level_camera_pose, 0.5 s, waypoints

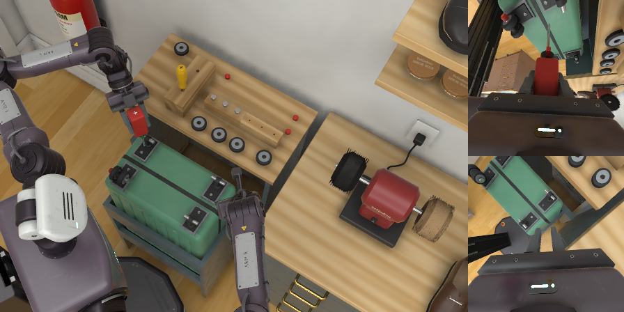R 36 1473 518, -20 91 38, 94 7 33, 20. L -231 1451 746, 31 75 -59, 89 -1 46, 42. Base. Camera 2448, 3 91 41, 100 -3 0
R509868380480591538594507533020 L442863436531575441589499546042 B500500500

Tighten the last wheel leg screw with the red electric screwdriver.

R509868380480590538594507533020 L438872442531575442588500547032
